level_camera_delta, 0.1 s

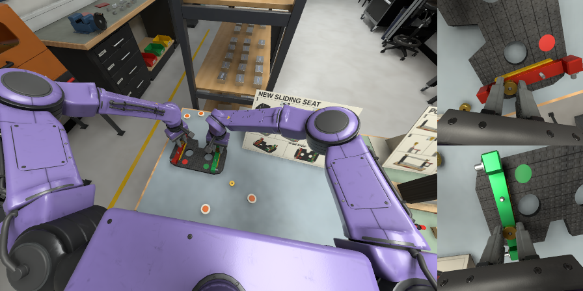R -3 620 364, -1 100 0, -97 -1 25, 24. L -188 621 406, 0 100 0, -71 0 -70, 24. Base. Head 9 58. Camera 675, 0 85 53, 100 0 0

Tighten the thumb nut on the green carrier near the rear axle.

R500500500500545500476 L500500500500546500476 B500500500
